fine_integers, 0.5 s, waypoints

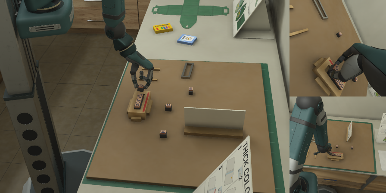R 381 -213 89, -19 -22 -96, 97 -18 -15, 10, tips 15 30 124, 16 66 125, 7 45 65. Base. Camera 282 -1461 960, 7 80 -59, 99 -13 -6
38057,-21337,8867,23423,19824,-4494,984,1538,3039,12432,1561,6587,12537,686,4459,6500,0,0,0

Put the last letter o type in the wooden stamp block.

37895,-21428,7337,23212,19763,-4450,0,1610,3502,12317,1628,6147,12432,686,4389,6628,2,-1,0
